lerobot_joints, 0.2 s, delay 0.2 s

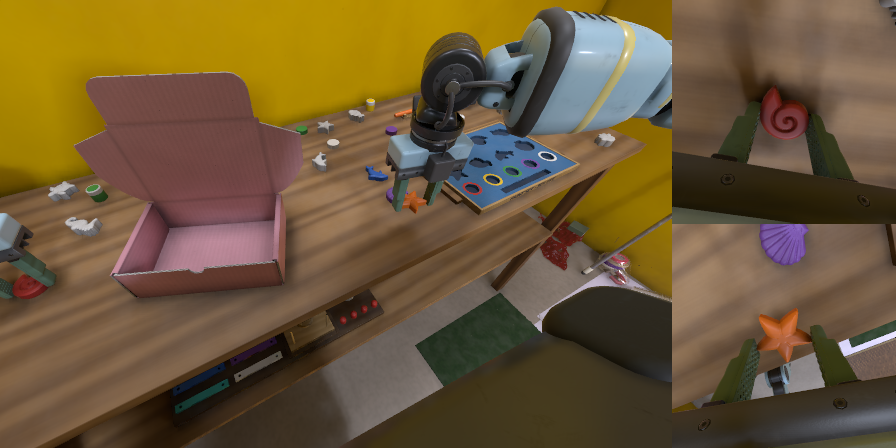R joints 142 59 -105 112 -82 87 -119, 485 -300 75, 1 0 -100, -16 -99 0, 50. L joints 131 43 -106 74 98 -81 29, 622 330 16, 1 0 -100, -1 -100 0, 44. Torso joints 307. Base. Head -24 48. Camera 217 -32 406, 61 -27 -74, -41 -91 0
{"right_j1.pos": 141.8, "right_j2.pos": 59.1, "right_j3.pos": -105.3, "right_j4.pos": 112.1, "right_j5.pos": -81.6, "right_j6.pos": 86.5, "right_j7.pos": -119.4, "right_grip.pos": 46, "left_j1.pos": 130.8, "left_j2.pos": 43.0, "left_j3.pos": -105.5, "left_j4.pos": 74.3, "left_j5.pos": 98.2, "left_j6.pos": -80.9, "left_j7.pos": 29.2, "left_grip.pos": 40, "t1.pos": 306.8, "forward.pos": 0.0, "left.pos": 0.0, "turn_left.pos": 0.0, "pan.pos": -23.9, "tilt.pos": 48.0}

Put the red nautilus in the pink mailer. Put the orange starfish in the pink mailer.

{"right_j1.pos": 145.3, "right_j2.pos": 45.8, "right_j3.pos": -103.9, "right_j4.pos": 106.8, "right_j5.pos": -75.6, "right_j6.pos": 87.3, "right_j7.pos": -108.6, "right_grip.pos": 41, "left_j1.pos": 131.0, "left_j2.pos": 43.1, "left_j3.pos": -105.5, "left_j4.pos": 74.4, "left_j5.pos": 98.2, "left_j6.pos": -81.0, "left_j7.pos": 29.3, "left_grip.pos": 36, "t1.pos": 305.7, "forward.pos": 0.0, "left.pos": 0.0, "turn_left.pos": 0.0, "pan.pos": -23.9, "tilt.pos": 48.0}
